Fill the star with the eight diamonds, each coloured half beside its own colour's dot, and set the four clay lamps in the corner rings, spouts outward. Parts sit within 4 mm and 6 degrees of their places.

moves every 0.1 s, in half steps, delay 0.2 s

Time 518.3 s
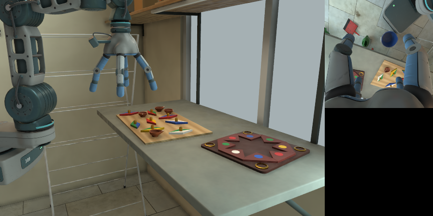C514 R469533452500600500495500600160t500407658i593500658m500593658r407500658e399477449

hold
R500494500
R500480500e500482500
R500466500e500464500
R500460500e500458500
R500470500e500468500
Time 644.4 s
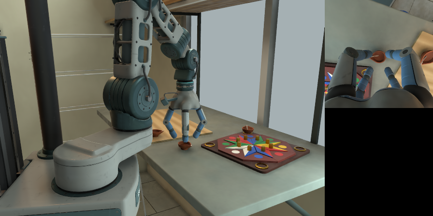C514 R518580472500600500506500600055t500463658i537500657m500537658r463500657e482470429

hold
R500500500
hold
hold
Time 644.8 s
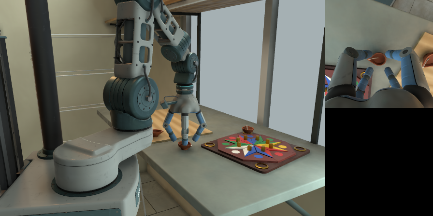C514 R518583472500600500506500600055t500463658i537500657m500537658r463500657e484470430

R500510500500502500500
R499518498
R499520498500502500500
R500518500
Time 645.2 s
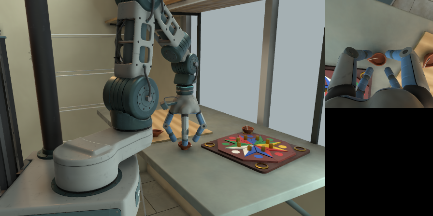C514 R518584472500600500507500600055t500463658i537500657m500537658r463500657e484470431

R499512498
hold
hold
hold
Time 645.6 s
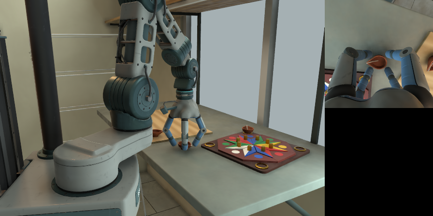C514 R518587472500600500507500600055t500463658i537500657m500537658r463500657e486470433

R500502500t500505500i495500500m500494499r505500500
R500504500
R500504500t500506500i495500500m500494500r505500500
Rt500506500i495500500m500495500r505500500
Rt500506500i495500500m500495500r505500500
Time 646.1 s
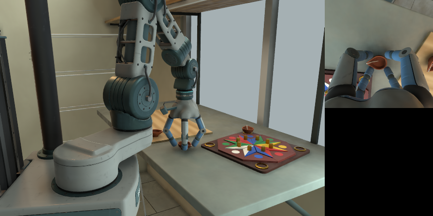C514 R518588472500600500507500600048t500467658i534500657m500533657r467500657e486470433

Rt500500499i495500500m500499500r501500500
Rt500503498i497500498m500496498r504500498
Rt500507497i493500496m500491496r508500496
Ri493500497r509500497
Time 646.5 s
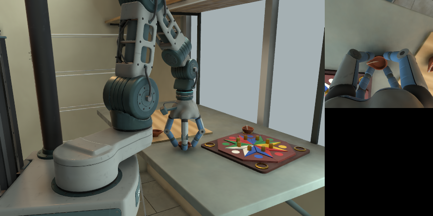C514 R518588472500600500507500600042t500470658i530500658m500531658r469500658e486471433

R500494500
R500486500
R505474497500502500500
R513466490500506500500
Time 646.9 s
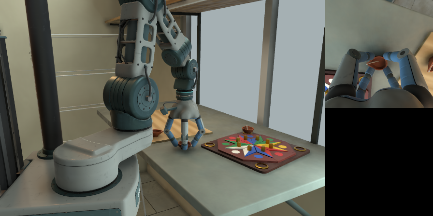C514 R518587472500600500507500600040t500471657i530500657m500530657r470500657e486470433

R527462479500512500500
R545462465500520500500
R564466451500530500500
R580474439500538500500
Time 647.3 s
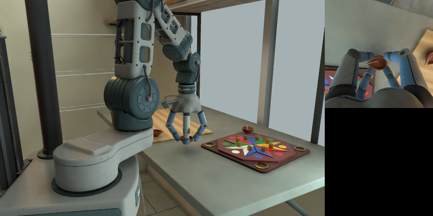C514 R520581470500600500511500599040t500471657i530500657m500530657r470500657e484470428

R588484434500540500500
R590494433500542500500
R590498433498542501500
R590500433500542500500
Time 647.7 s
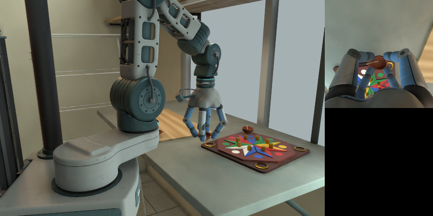C514 R536575458500600500536500593040t500471657i530500657m500530657r470500657e488469422

R590500433500542500500
R590500433499542498500
R582504438499538498500
R571510447499532498500
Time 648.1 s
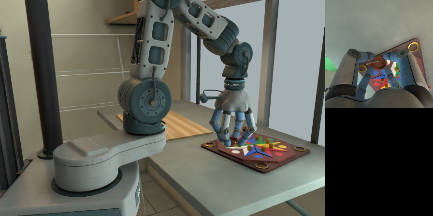C514 R555575444499600500563500578040t500471657i530500657m500530657r470500657e500471420

R555516459500524500500
R537522472502516499500
R519524486501510497500
R507522496
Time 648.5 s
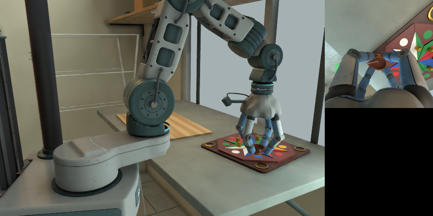C514 R570577432499600500579501561040t500471657i530500657m500530657r470500657e511473417

R500518500
R498512501
R500506500
hold
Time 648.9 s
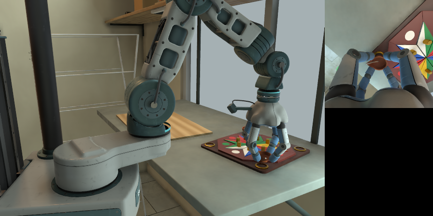C514 R572582430500600500582500557040t500471657i530500657m500530657r470500657e515475417

hold
hold
R497502499
R496506500
R496512500
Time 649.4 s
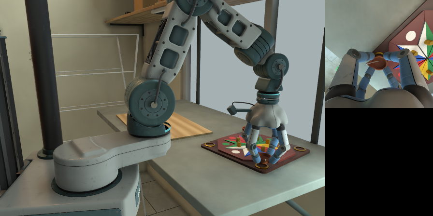C514 R572583430500600500582500557040t500471657i530500657m500530657r470500657e516475417

R500514500
R500512500
R500508500
hold
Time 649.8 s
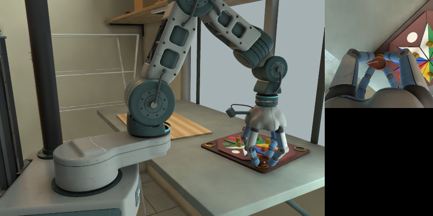C514 R572585430500600500582500557040t500471657i530500657m500530657r470500657e516475417

R500502500
hold
hold
R500498500t500504499i495500498m500494498r506500498
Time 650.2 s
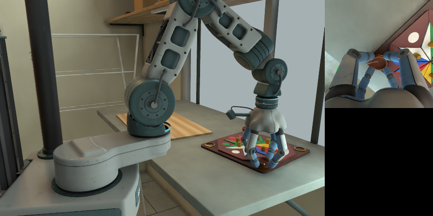C514 R572586430500600500582500557040t500471657i530500657m500530657r470500657e517475417

Rt500501499i498500499m500498499r502500499
R500498500t500499500i501500500m500501500r499500500
R500496500t500497500i503500500m500503500r497500500
R500492500t500495500i505500500m500505500r495500500
R500490500t500494500i506500500m500506500r494500500
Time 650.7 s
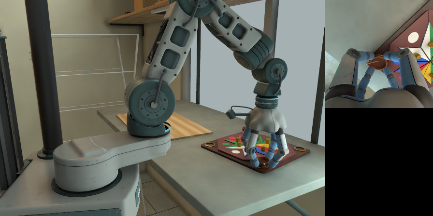C514 R572586430500600500582500557043t500469657i531500657m500531657r469500657e517475417

Ri504500500m500504500r496500500
hold
hold
hold
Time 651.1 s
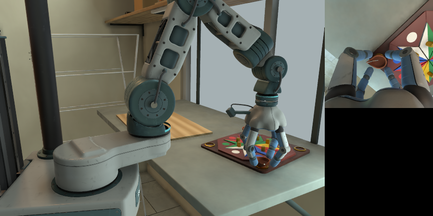C514 R572584431500600500582500557055t500463657i537500657m500537657r463500658e516475417

R500490500
R498478501
R493468507500498500500
R480464517
R460468534500498500500
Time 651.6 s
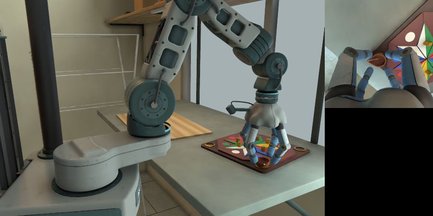C514 R571581431500600500582500557055t500463657i537500657m500537657r463500658e515474417

R438476552500496500500
R420486568499494498500e432488530
R408496580499494498500
R401500587499494498500
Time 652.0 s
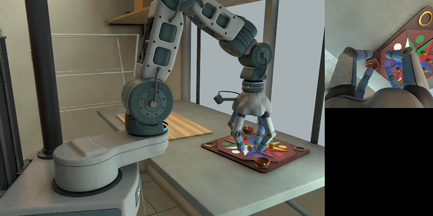C514 R562575439501600500580499559055t500463657i537500657m500537657r463500658e506472418

R400500585500492500500
R402500584500492500500
R402500584500494500500
R402500584500494500500
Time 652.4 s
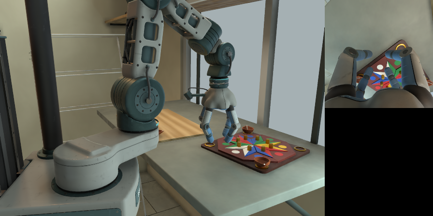C514 R541575457502600500577498563055t500463657i537500657m500537657r463500658e491470425

R402500584499494498500
R403500586499492498500
R401500587502492499500
R402498584502494499500
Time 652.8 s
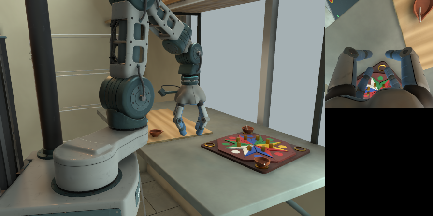C514 R521575475504600499574498567055t500463657i537500657m500537657r463500658e480470430

R405498582500494500500
R414500574500494500500
R430502562500494500500
R451508542502496499500
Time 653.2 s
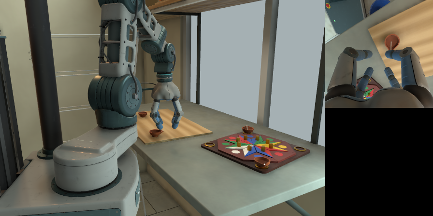C514 R501575493505600499571498570055t500463657i537500657m500537657r463500658e472470438

R471516525
R486522511
R497520502
R500514500
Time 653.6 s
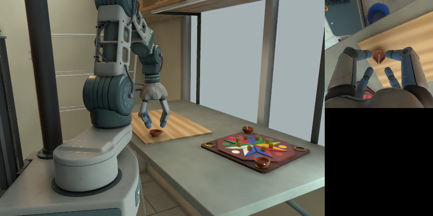C514 R491577501505600499570497572055t500463657i537500657m500537657r463500658e468471445

R502508499
hold
hold
R500500500
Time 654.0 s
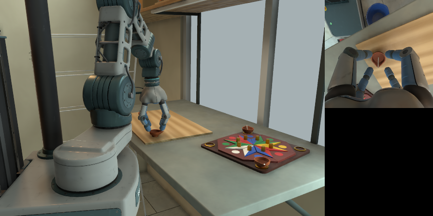C514 R491580501505600499570497572055t500463657i537500657m500537657r463500658e468472447

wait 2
R499508498500502500500
R498518497500504500500
R498522497
R499518498500502500500
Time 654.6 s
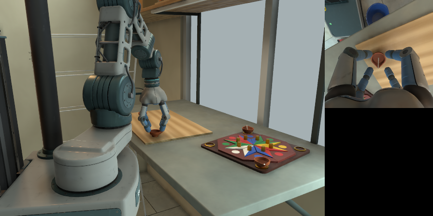C514 R491581501505600499570497571055t500463657i537500657m500537657r463500658e469472448

R499510498
hold
hold
R500500500
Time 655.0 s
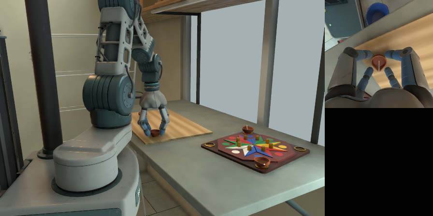C514 R491585501505600499571497570055t500463657i537500657m500537657r463500658e469473450

hold
R500502500t500505500i496500500m500495500r505500500
R500504500
R500504500t500505500i496500500m500495500r505500500
Rt500505500i496500500m500495500r505500500
Rt500505500i496500500m500495500r505500500
Rt500501500i496500500m500499500r505500500
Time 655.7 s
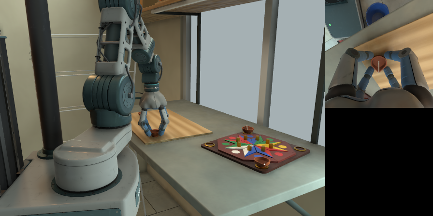C514 R491585501505600499571497570046t500468657i533500657m500533657r468500658e469473450

Rt500502499i499500500m500497499r503500499
Rt500505498i495500498m500492497r507500497
Rt500506497i493500497m500491496r508500496
Rt500506498m500491497
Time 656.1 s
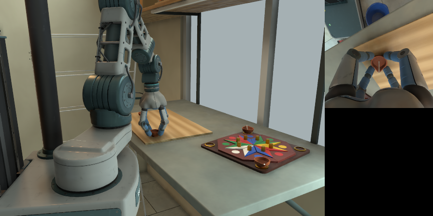C514 R491585501505600499571497570042t500470658i531500658m500531658r470500658e469473450

R500490500
R502480499t500505499
R511470495
R525464491
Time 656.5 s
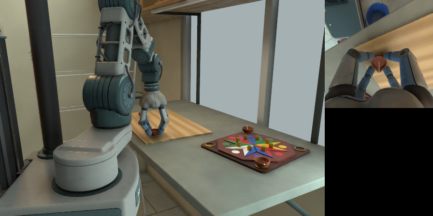C514 R491584501505600499571497570040t500471657i530500657m500530657r470500657e469473450

R552462485500502500500
R575466477500504500500
R599480470500504500500e537500487
R613492466500504500500
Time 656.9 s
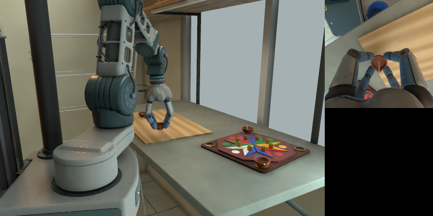C514 R498577499505600499572497570040t500471657i530500657m500530657r470500657e470471445

R621498463500504500500
R624500461500504500500
R622500462500506500500
R621500463
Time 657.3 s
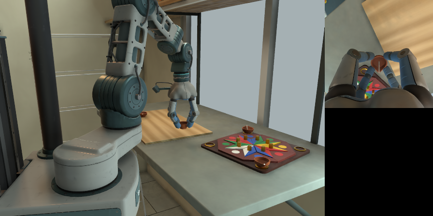C514 R522575491505600499574497567040t500471657i530500657m500530657r470500657e480472442

R621500463499504498500
R622500462499506498500
R621500463
R621500463502504499500
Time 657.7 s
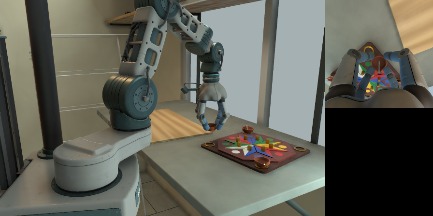C514 R547575483505600498576498565040t500471657i530500657m500530657r470500657e496475442

R621500463502504499500
R622500462501506497500
R621500463501506497500
R621500463
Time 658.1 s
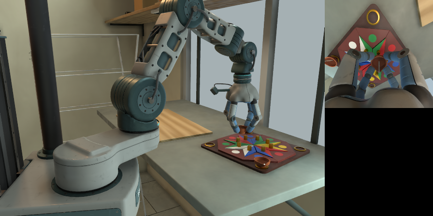C514 R573575475504600499578497562040t500471657i530500657m500530657r470500657e513480440

R621500463500504500500
R621502463500506500500
R608506469
R590512475501504497500
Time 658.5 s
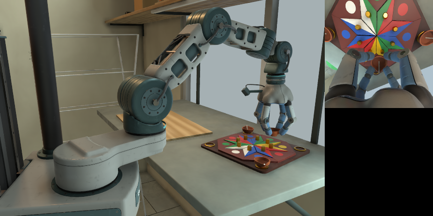C514 R598575467504600498580498559040t500471657i530500657m500530657r470500657e530491438

R561518484
R539524490
R520522497
R507520500
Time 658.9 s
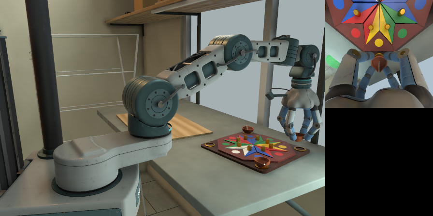C514 R614579462504600498582498557040t500471657i530500657m500530657r470500657e545508435

R503514501501500497500
R500508500
hold
R500500500
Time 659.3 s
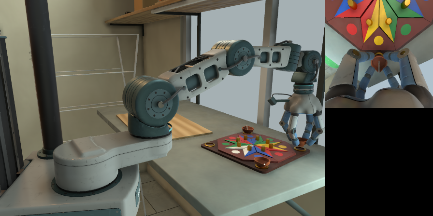C514 R616582462505600498582497558040t500471657i530500657m500530657r470500657e547512435

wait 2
R502502499500498500500
R501506497
R501512497500498500500
R499514498
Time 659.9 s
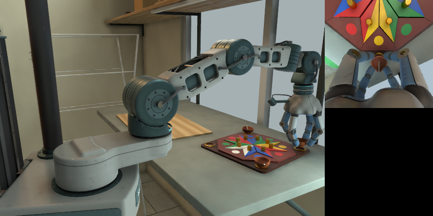C514 R616583462505600498581497558040t500471657i530500657m500530657r470500657e547511435

R500512500
R500508500
hold
hold
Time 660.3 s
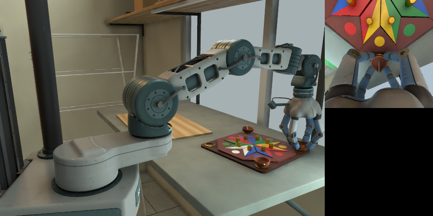C514 R616586461505600498581497559040t500471657i530500657m500530657r470500657e547512435

R500500500t500504498i495500498m500494498r505500498
Rt500501499i498500499m500498499r502500499
R500498500t500499500i501500500m500501500r499500500
R500496500t500497500i503500500m500503500r497500500
